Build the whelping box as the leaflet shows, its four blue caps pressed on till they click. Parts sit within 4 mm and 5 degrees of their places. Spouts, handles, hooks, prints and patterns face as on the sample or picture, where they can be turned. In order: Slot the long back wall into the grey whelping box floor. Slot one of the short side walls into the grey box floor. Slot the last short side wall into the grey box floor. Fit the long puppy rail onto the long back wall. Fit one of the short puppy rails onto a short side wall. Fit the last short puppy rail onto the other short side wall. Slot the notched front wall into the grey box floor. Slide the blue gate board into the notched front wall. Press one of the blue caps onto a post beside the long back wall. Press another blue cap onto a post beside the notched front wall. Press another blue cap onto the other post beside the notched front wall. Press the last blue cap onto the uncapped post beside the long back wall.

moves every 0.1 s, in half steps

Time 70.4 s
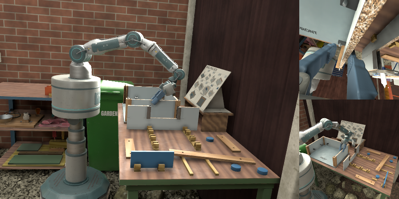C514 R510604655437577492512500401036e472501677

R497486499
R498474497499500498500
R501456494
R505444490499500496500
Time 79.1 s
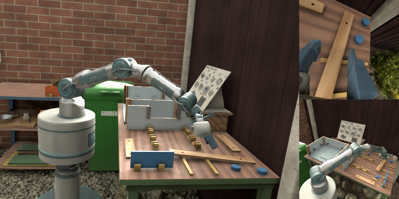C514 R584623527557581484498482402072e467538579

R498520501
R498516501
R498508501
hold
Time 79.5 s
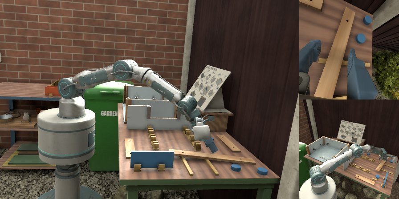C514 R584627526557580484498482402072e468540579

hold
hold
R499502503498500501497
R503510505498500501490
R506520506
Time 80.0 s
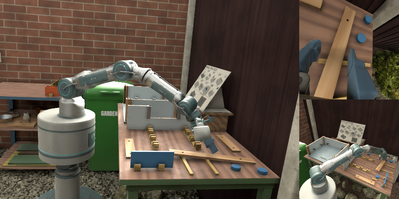C514 R585628527557581484499481402072e468541579

R508526505
R505526504
R502518506499500498496
R498512508
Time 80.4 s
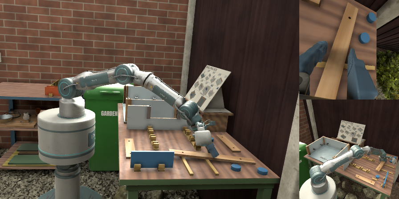C514 R586633527557581483499481402058e470545579

R497506509
R497502507
hold
hold
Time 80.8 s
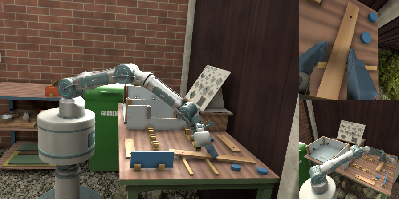C514 R586634528557580483498480402058e470545579

R498500504500500500484
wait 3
R498498501
hold
hold
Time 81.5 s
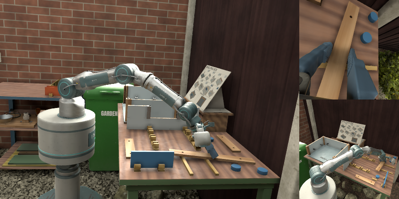C514 R586635528557580483498480402047e470545579

R498492501
R498486504
R497470509500498500500
R493452519500496500500
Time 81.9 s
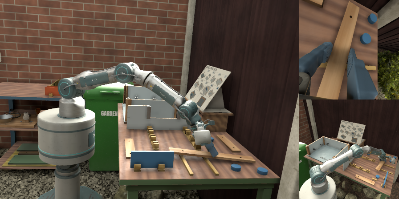C514 R586632529557580484499481402047e470544580

R488434537499490498500
R483424551499486498500
R481416565499484498500
R480412575499480498500
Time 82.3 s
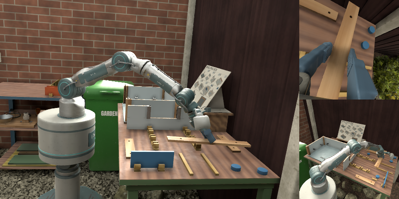C514 R583617540560579488508479403047e465530584

R479410581498478497500
R476410580499478496500
R476412580501480497500
R476412580499480498500
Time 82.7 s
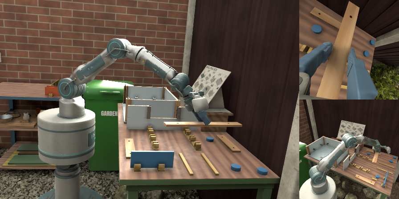C514 R579599556563578497522478405047e457514592

R478410579498480497500
R476410580498478497500
R476410580498478497500
R476412580498480497500
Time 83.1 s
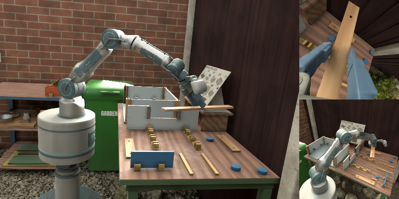C514 R574581572565576504536475410047e448502599

R476412580498480497500
R476412580498480497500
R475418583496478498500
R475428586496478498500
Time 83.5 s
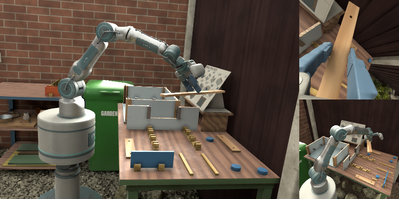C514 R570565589565575512548472417047e439494606

R473446594496476498500
R470462601497474495500
R469482606497472495500
R469498609495472496500
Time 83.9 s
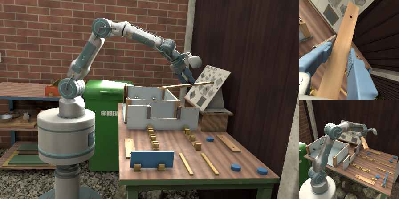C514 R565558606564574520560468426047e432488613

R468512612495472496500
R466516613494472494500
R464516610496472493500
R466518608497472495500
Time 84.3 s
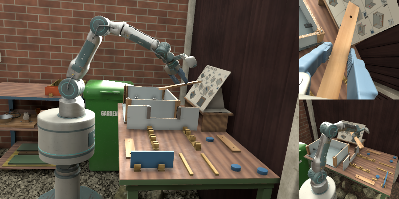C514 R558562632562572531573462443047e427486619

R467518610497472495500
R467518610494474494500
R466518608494474494500
R466518608496472493500
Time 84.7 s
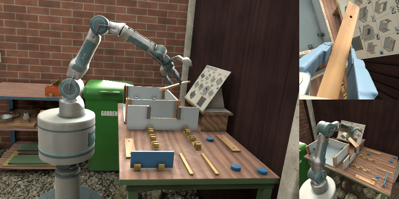C514 R551567655558571539580457459047e425484625

R466518608497472492500
R466518608497472492500
R466516608497472492500
R467516607497472492500
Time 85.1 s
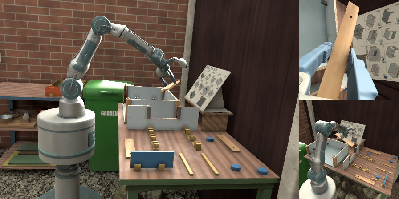C514 R545571678554570548584451477047e425485630

R467518607499474491500
R466518608499474491500
R466518608499474491500
R467516607501472490500
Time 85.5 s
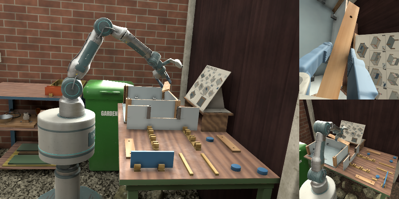C514 R539575700548567556584446493047e427486636

R468518605502472489500
R467524600502474489500
R474534584503480491500
R481546565503484493500
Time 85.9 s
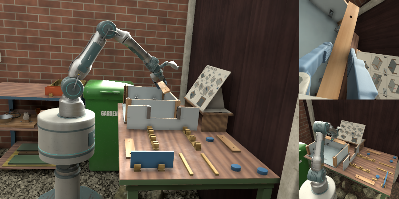C514 R533582720543563564580440506047e430489644

R495558539503488493500
R505566523502492492500
R513570508503498491500
R517568503502500489500
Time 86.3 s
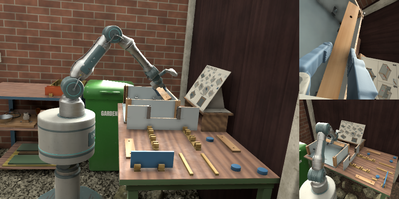C514 R534597725543560568576435509047e438495649

R518560498501500490500
R515552497500500493500
R511536498501500494500
R506522498
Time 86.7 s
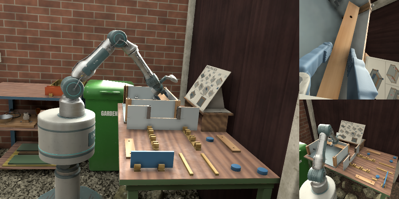C514 R538607725546557568572431509047e446502652

hold
hold
R497496499
hold
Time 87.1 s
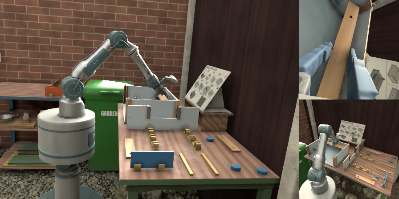C514 R538608725546557568572431509047e446502652

R499498498
R505508497
R509516496501502497500
R509518496
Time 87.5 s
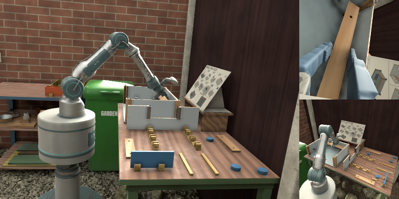C514 R540611725547557568572431508047e448504653

R506510498
R503506498
R502506499
R502504499
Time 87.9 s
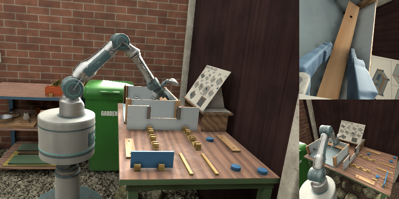C514 R541613725547557568571431508047e450506653

R500502500
hold
hold
hold
R499500498500500500514
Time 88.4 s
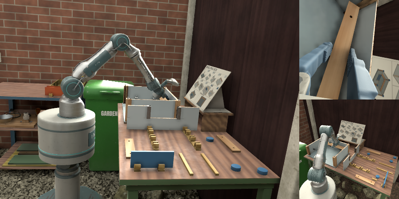C514 R541613725547557568572431508047e450506654

hold
R497496499
R493490497
R489486498
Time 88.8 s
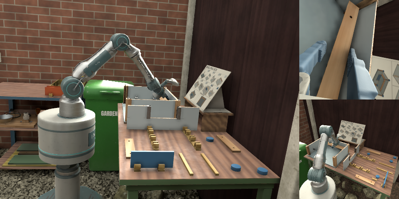C514 R541613725547557567572431508061e450506654

R486486497
R486492497
R491498497
hold
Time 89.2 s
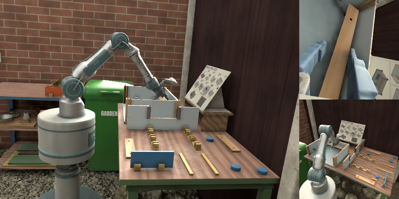C514 R539612725547557567572431508061e449505653

hold
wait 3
R498498497
R497498495
hold
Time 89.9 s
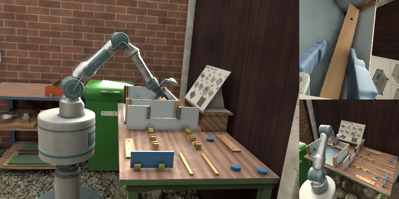C514 R538612724547557567572431508061e449505653

R498496497
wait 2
R497502499501500502500
R498510501
R503514501
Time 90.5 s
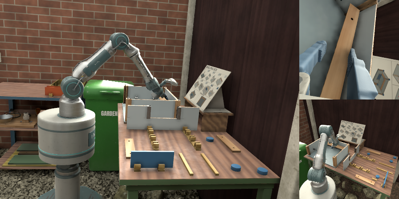C514 R538613724547557568572431508061e449505653

R506516501
R507512500
R504512499
R502508499
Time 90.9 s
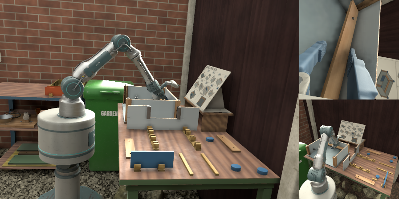C514 R540617725547557568572431508061e452508654

R499506498
R499500498
hold
hold
R494488499
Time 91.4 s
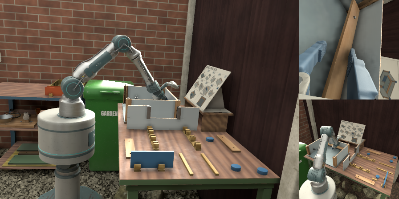C514 R540618725547557568572431508061e452509654

R492476498
R483456497
R476440496
R469420496499500498500
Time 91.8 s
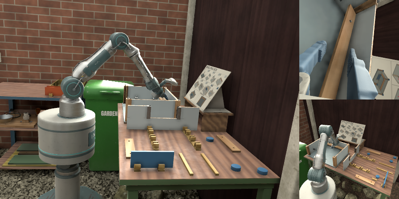C514 R538610725547557568572431508061e447503653

R467412493
R475412483495498496500
R489420472493496493485
R511434459485494488500
